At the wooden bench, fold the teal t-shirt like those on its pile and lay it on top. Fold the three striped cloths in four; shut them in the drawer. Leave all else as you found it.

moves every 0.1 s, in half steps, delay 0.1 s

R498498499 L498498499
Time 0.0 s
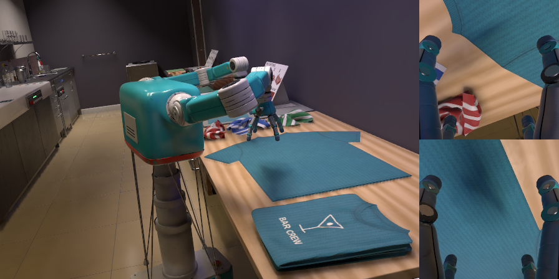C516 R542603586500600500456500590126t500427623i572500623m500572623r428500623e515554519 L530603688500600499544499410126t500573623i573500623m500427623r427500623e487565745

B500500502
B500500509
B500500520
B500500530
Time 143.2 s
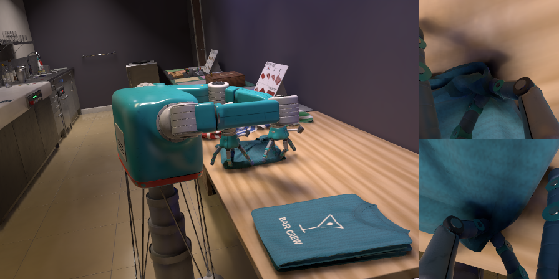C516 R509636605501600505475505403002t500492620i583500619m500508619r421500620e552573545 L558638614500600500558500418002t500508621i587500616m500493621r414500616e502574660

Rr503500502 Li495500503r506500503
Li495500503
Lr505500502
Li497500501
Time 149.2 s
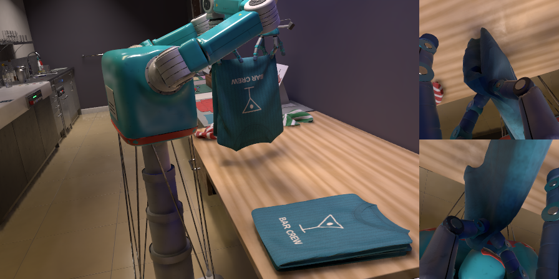C516 R506537615500600500480500402002t500492620i582500619m500507619r425500622e541499552 L557538630500600500558500418001t500508621i575500622m500493620r425500621e495502664

hold
hold
R498496499
hold
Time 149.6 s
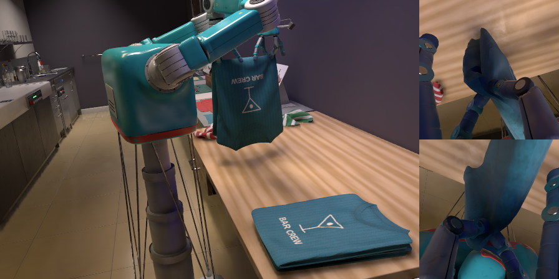C516 R506536615500600500480500402002t500492620i582500619m500507619r425500622e541498552 L557538630500600500558500418001t500508621i575500622m500493620r425500621e495501664

hold
hold
hold
hold
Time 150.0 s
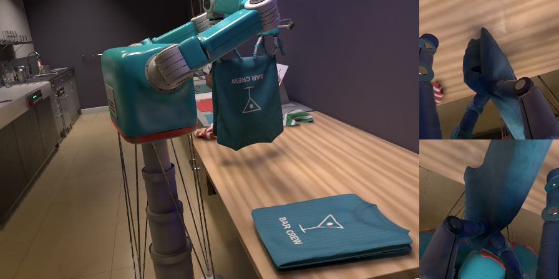C516 R506536615500600500480500402002t500492620i582500619m500507619r425500622e541498552 L557538630500600500558500418001t500508621i575500622m500493620r425500621e495501664

hold
L497496501
R498496495500494500500 L497496505500494500500
R501496489500488500500 L495496509500488500500
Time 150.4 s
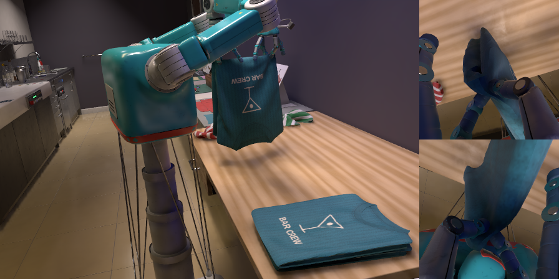C516 R506536615500600500480500402002t500492620i582500619m500507619r425500622e541498552 L557538630500600500558500419001t500508621i575500622m500493620r425500621e495501664

R506496485500484500500 L493494514500484500500
R507496483500480500500 L492494519500480500500
R508496481500476500500 L491496520500476500500
R509496480500476500500 L491496522502474501500
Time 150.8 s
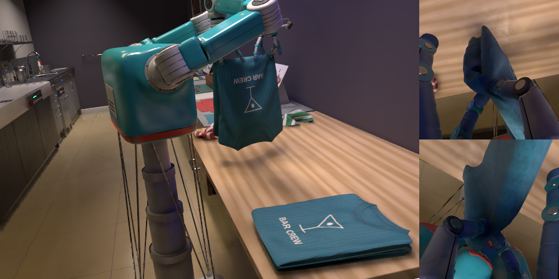C516 R508536612500600500494500400002t500492620i582500619m500507619r425500622e542499550 L556538633500600500569500427001t500508621i575500622m500493620r425500621e494500668

R510496481500476500500e505496478 L489496521502476501500
R510496481500474500500e501484473 L487494520500476500500
R511496483500474500500e502492479 L487494520500474500500
R511496483500476500500 L487496520500474500500
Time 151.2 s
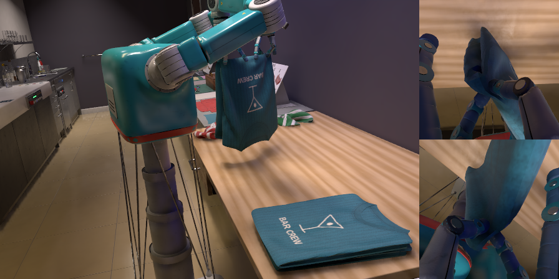C516 R511536609500600500510500401002t500492620i582500619m500507619r425500622e543498545 L554537638500600500580500440000t500508621i575500622m500494620r425500621e493500673

R514496482500476500500 L486496518500476500500
R516496483500474500500 L486496518500476500500
R516496483500474500500e503498477 L483494518500474500500
R516496483501476498500e499486472 L482494517500474500500
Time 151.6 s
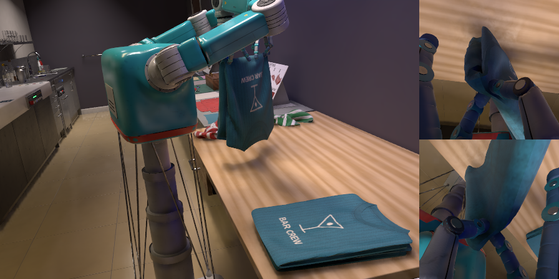C516 R514536605499600500529500404002t500492620i582500619m500507619r425500622e545500541 L552537642500600500590500456000t500508621i575500622m500494620r425500621e491499679

R516494486501476498500e500492478 L481494515500476500500
R517496489500474500500 L482496513500476500500
R520496488500474500500 L483496516502474501500
R520496488500476500500e501498480 L481496515502474501500
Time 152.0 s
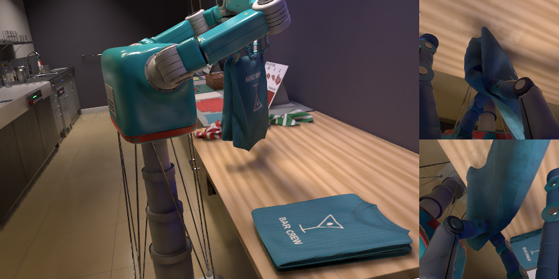C516 R519536602500600500549500413002t500492620i582500619m500507619r425500622e545499537 L548537646500600500597500476000t500508621i575500622m500494620r425500621e488498684

R519496490500476500500e496486478 L478494511500476500500
R519494490501474498500 L478494511500476500500
R520494492501474498500 L478496511500476500500
R523496492500476500500 L479496509500474500500
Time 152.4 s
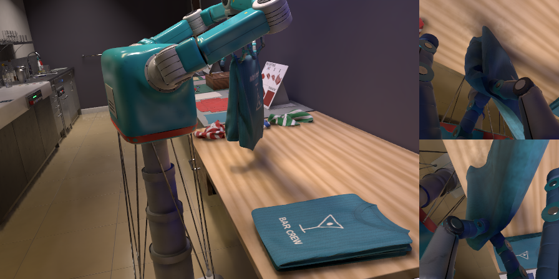C516 R524535600500600500565500424002t500492620i582500619m500507619r425500622e545498533 L544536649500600500600500495000t500508621i575500622m500494620r425500621e486497689

R522496493500476500500 L479496509500474500500
R521496495500476500500e499496488 L477496508500476500500
R521496495500474500500e496488486 L477494506502476501500
R522496496501474498500e498492487 L477496506502474501500
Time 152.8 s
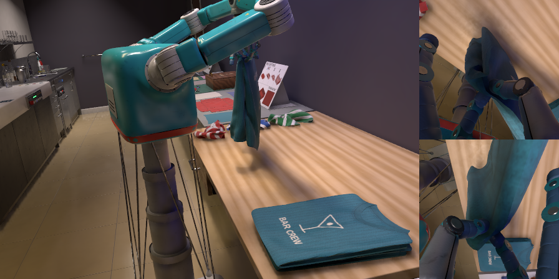C516 R529535599500600500577500437002t500492620i582500619m500507619r425500622e546500530 L539536651500600500599500514000t500508621i575500622m500494620r425500621e483496694

R522496496501476498500e502504492 L478496504500474500500
R523496499500476500500e504508497 L478494504500476500500
R522496500500474500500e500500496 L476494503500476500500
R521496502500474500500e496490495 L478496500501476498500
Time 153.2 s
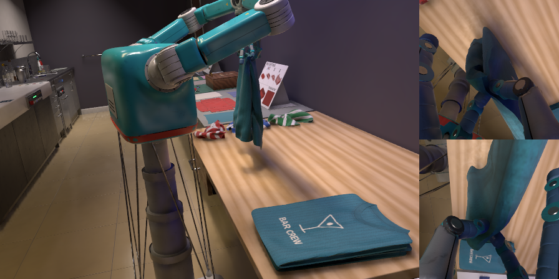C516 R534535599500600500588500453002t500492620i582500619m500507619r425500622e546499529 L535536652500600500595500532000t500508621i575500622m500494620r425500621e480495697

R521496502501476498500e497494496 L477496497500474500500
R523494503501476498500 L477494497500474500500
R523496503500476500500 L479496498500476500500
R522496505500476500500 L479496498502476501500
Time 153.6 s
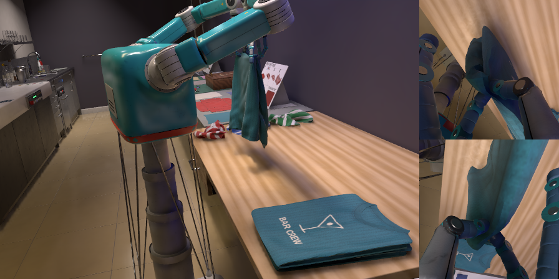C516 R540534600500600500595500470002t500492620i582500619m500507619r425500622e546499529 L530535651500600500587500550000t500508621i575500622m500494620r425500621e477493699

R520496506501476498500 L479496498502476501500
R518496505501478498500e498494504 L480496496500480500500
R512496504500484500500e495486502 L486496497500486500500
R508496502500490500500e496488500 L489496499500490500500
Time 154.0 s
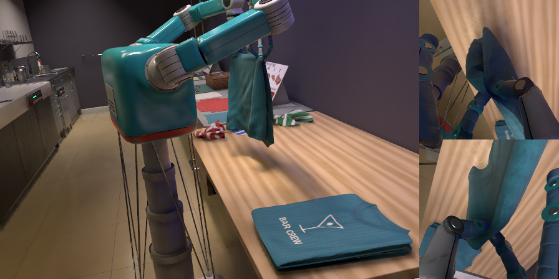C516 R544534601500600500599500487002t500492620i582500619m500507619r425500622e546499530 L527535651500600500578500563000t500508621i575500622m500494620r425500621e475491701

R504496500e498494499 L494496499500494500500
hold
hold
hold
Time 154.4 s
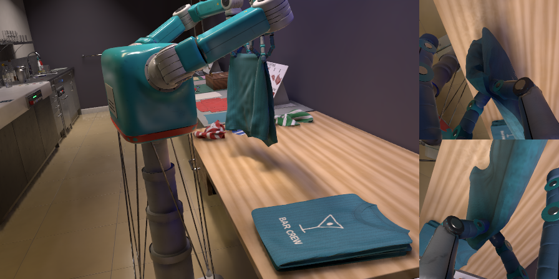C516 R545534602500600500599500490002t500492620i582500619m500507619r425500622e545498530 L526535651500600500575500566000t500508621i575500622m500494620r425500621e474491701

hold
hold
hold
hold
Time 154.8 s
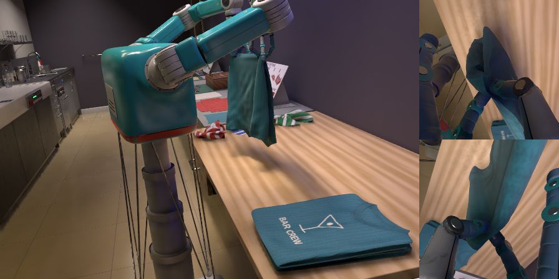C516 R545534601500600500599500490002t500492620i582500619m500507619r425500622e545498530 L526535651500600500575500566000t500508621i575500622m500494620r425500621e474491701

hold
hold
hold
hold
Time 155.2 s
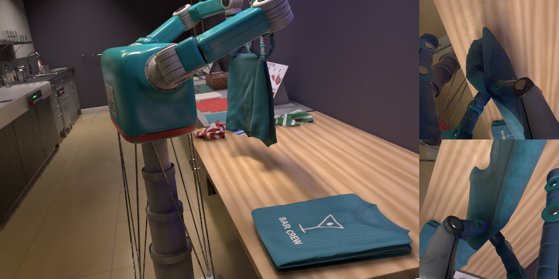C516 R545534601500600500599500490002t500492620i582500619m500507619r425500622e545498530 L526535650500600500575500566000t500508621i575500622m500494620r425500621e474491701

B500500502
B500500507
B500500516
L496496500 B500500525
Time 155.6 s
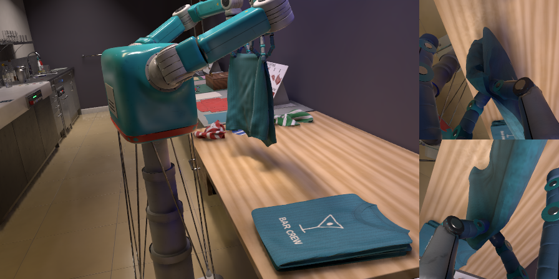C516 R545534602500600500599500490002t500492620i582500619m500507619r425500622e546498531 L526535651500600500575500566000t500508621i575500622m500494620r425500621e474491701

R496496500 B500501532
L496496500 B500502539
R499498502 L497498501 B500504546
B500505552
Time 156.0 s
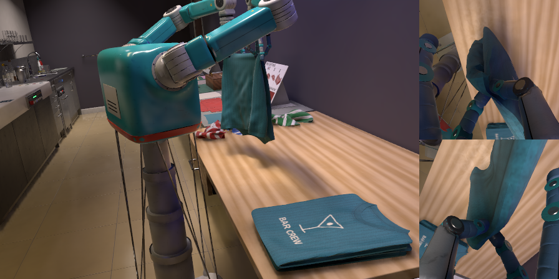C516 R543534612500600500600500501002t500492620i582500619m500507619r425500622e551498540 L518535659500600500567500574000t500508621i575500622m500494620r425500621e464491703

B500507557
L497496501 B500509562
B500511567
B501513572
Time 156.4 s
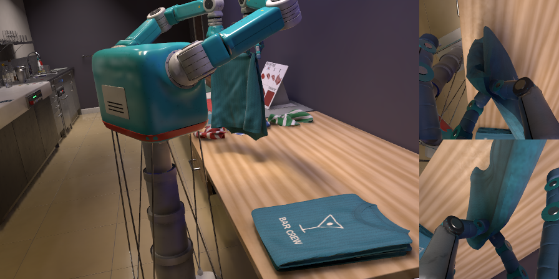C516 R538534629500600500598500519002t500492620i582500619m500507619r425500622e558498558 L505535670500600500553500585000t500508621i575500622m500494620r425500621e445491704

R499496502500498500500 B502516576
R499498502 L499498502 B502518578
B503521577
B503524576
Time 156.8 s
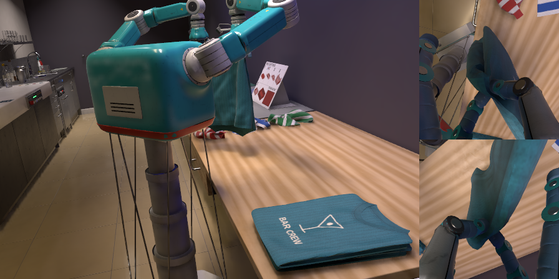C516 R527534650500600500591500542002t500492620i582500619m500507619r425500622e563498585 L486535682500600500531500595000t500508621i575500622m500494620r425500621e419491701

B503527571
L498498499 B502529568
B502532567
R499496497 B502535567
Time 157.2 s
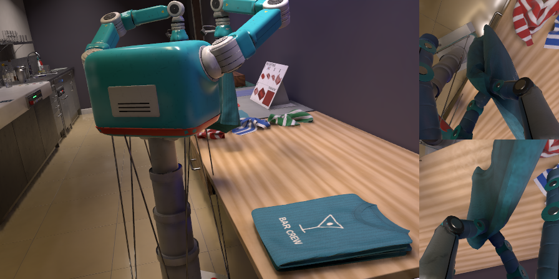C516 R512534670500600500577500563002t500492620i582500619m500507619r425500622e563498616 L463535690500600500507500600000t500508621i575500622m500494620r425500621e394491691

B501538563
B501541553
L501496498 B501544547
B501546541
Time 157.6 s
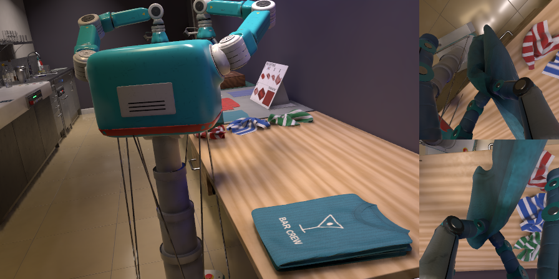C516 R493534685500600500560500580001t500492620i582500619m500507619r425500622e555498645 L441535693500600500483500599000t500508621i575500622m500494620r425500621e373491678

L499498502 B500549535
B499551529
B499553520
B498555514
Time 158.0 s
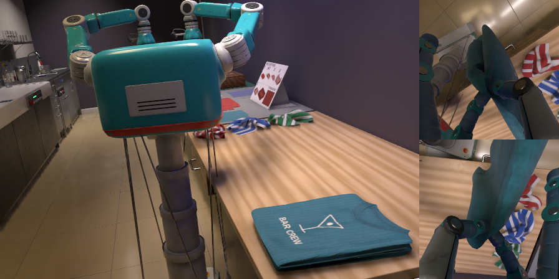C516 R479534693500600500547500588001t500492620i582500619m500507619r425500622e546498665 L426535694500600500468500595000t500508621i575500622m500494620r425500621e361491666

B497557508
B496557508
B496557510
hold
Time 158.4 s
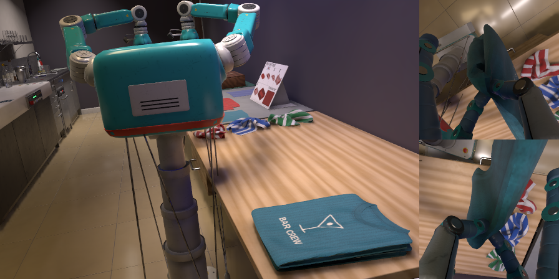C516 R475534695500600500543500590001t500492620i582500619m500507619r425500622e542498670 L423535694500600500464500593000t500508621i575500622m500494620r425500621e358491663

B491559499
R503498499500502500500 B483559497
B472555520
B465554526
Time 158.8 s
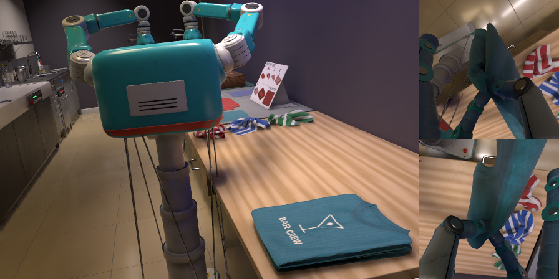C516 R480535691500600499547501588001t500492620i582500619m500507619r425500622e545498665 L427536691500600500468500595000t500508621i575500622m500494620r425500621e360491663

B458553526
B451552526
B445551526
B439550526
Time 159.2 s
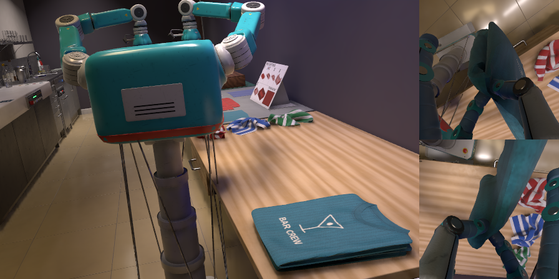C516 R479534673500600499547501588001t500492620i582500619m500507619r425500622e545498649 L426535674500600500468500595000t500508621i575500622m500494620r425500621e360491647

B434548526
B429547526
B426546526
B424544526
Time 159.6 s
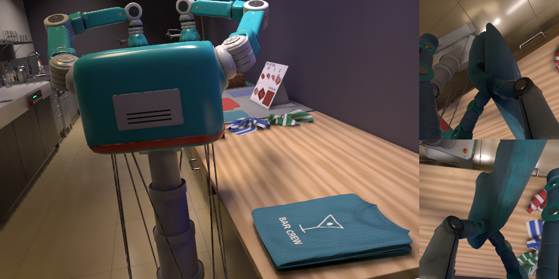C516 R478534650500600500547500588001t500492620i582500619m500507619r425500622e544498623 L426535650500600500468500595000t500508621i575500622m500494620r425500621e359491621

B424543526
B424541526
B424540526
B427539526
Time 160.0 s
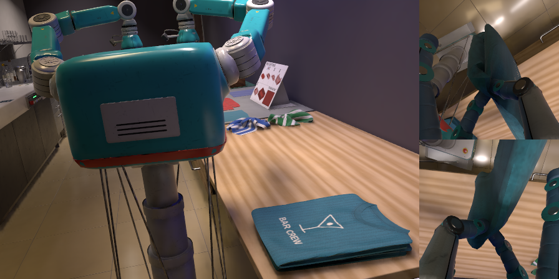C516 R478534616500600500547500588001t500492620i582500619m500507619r425500622e544498593 L425535616500600500468500595000t500508621i575500622m500494620r425500621e359491591

B431538526
L500498500 B435537526
B440536526
B446535526
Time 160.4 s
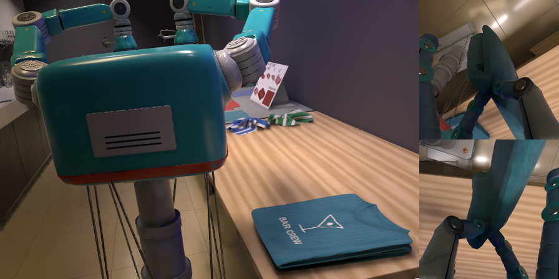C516 R478534589500600500547500588001t500492620i582500619m500507619r425500622e544498565 L425535589500600500467500595000t500508621i575500622m500494620r425500621e359491564

B453534526
B461533526
B469533526
B477533526
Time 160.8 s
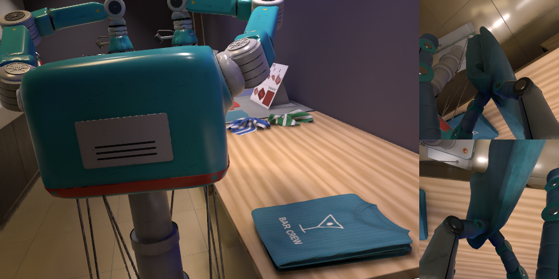C516 R478534572500600500547500588001t500492620i582500619m500507619r425500622e544498547 L425535573500600500468500595000t500508621i575500622m500494620r425500621e359491546

hold
B492533524
B494533506
L503498499 B495534491
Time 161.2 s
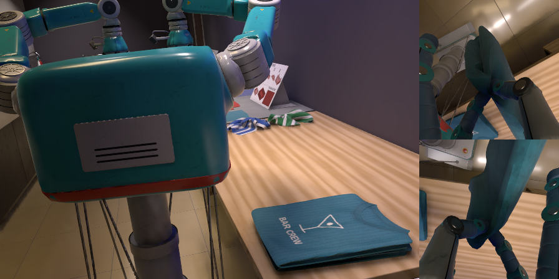C516 R474534571500600500544500590001t500492620i582500619m500507619r425500622e541498546 L421535569500600500464500593000t500508621i575500622m500494620r425500621e356491538

R508494493 B495534480
B495534469
B495532466
L500498500 B495531461
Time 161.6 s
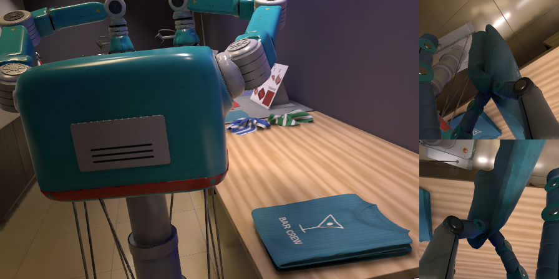C516 R479534569500600500549500587001t500492620i582500619m500507619r425500622e545498541 L426535570500600500469500595000t500508621i575500622m500494620r425500621e360491543

B494530454
B494528452
L502496496 B494525454
R498498499 B495523445
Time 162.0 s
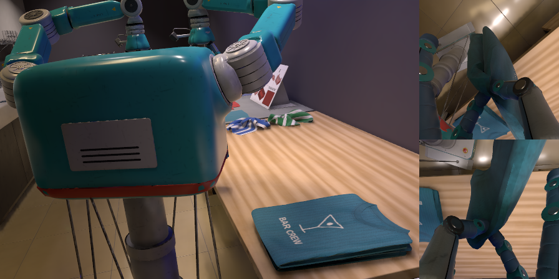C516 R493534562500600500562500579001t500492620i582500619m500507619r425500622e553498526 L441535571500600500484500599000t500508621i575500622m500494620r425500621e370491553

B495521438
B496519432
B496516429
L500498500 B496514424
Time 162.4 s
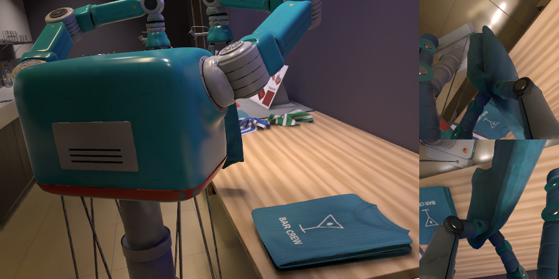C516 R509534551500600500575500566001t500492620i582500619m500507619r425500622e560498506 L459535570500600500503500600000t500508621i575500622m500494620r425500621e385491565

R501496498 B497511422
B498508421
B498505417
B499502415
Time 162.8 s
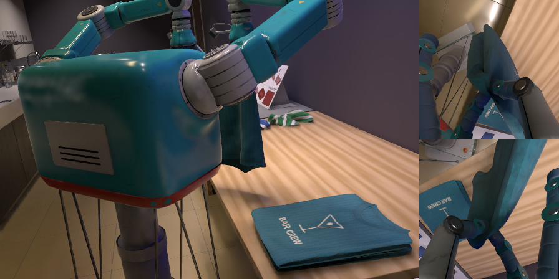C516 R524534534500600500589500546001t500492620i582500619m500507619r425500622e564498479 L481535564500600500526500597000t500508621i575500622m500494620r425500621e407491577

R499498497 B499499416
R501498498 B500496416
B502492417
B502490418
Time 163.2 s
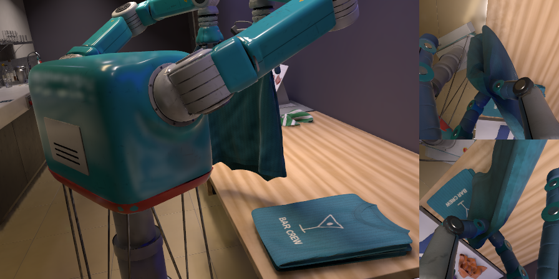C516 R537534513500600500597500523001t500492620i582500619m500506619r425500622e561498449 L503535553500600500549500587000t500508621i575500622m500494620r425500621e434491584

B502487420
L498496499 B502484423
B501481430
B499478439
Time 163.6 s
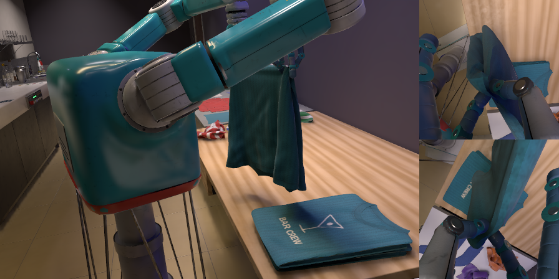C516 R545534492500600500600500499001t500492620i582500619m500506619r425500622e553498421 L521535539500600500568500573000t500508621i575500622m500494620r425500621e465491584

B498475440
B498472440
B497470443
B497468449
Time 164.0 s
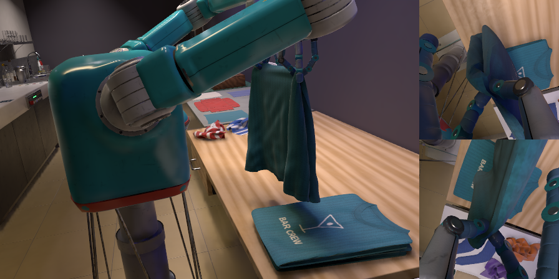C516 R549534471500600500597500477001t500492620i582500619m500506619r425500622e542498403 L536535522500600500583500556000t500508621i575500622m500494620r425500621e489491580

B497465451
B497463458
B497461464
B497460462
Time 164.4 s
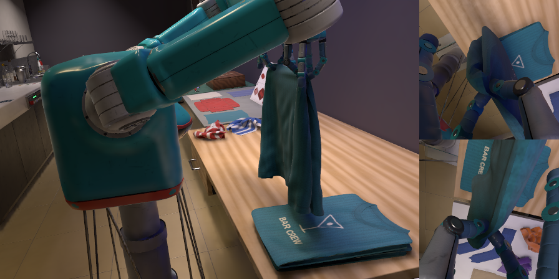C516 R549534458500600500593500464001t500492620i582500619m500506619r425500622e532498390 L544535511500600500590500544000t500508621i575500622m500494620r425500621e506491573

B498458463
B499457466
B501456474
B502455482
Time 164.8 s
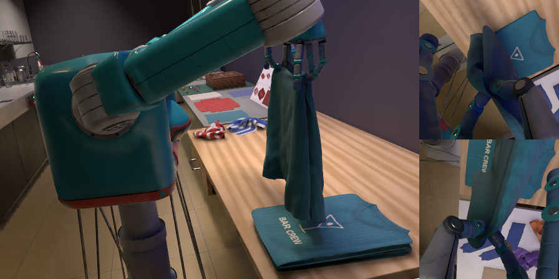C516 R547534450500600500590500456001t500492620i582500619m500506619r425500622e523498384 L546535503500600500593500536000t500508621i575500622m500494620r425500621e514491569

hold
L495496502
hold
hold
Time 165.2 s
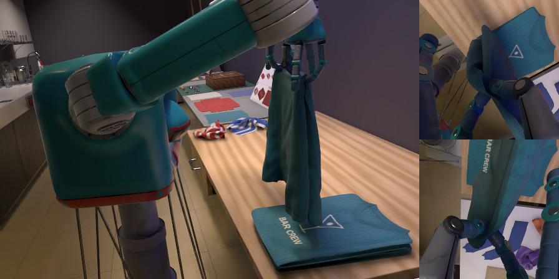C516 R546534449500600500589500454001t500492620i582500619m500506619r425500622e521498382 L546535501500600500594500534000t500508621i575500622m500494620r425500621e516491567

hold
R497496501
R497496501
hold
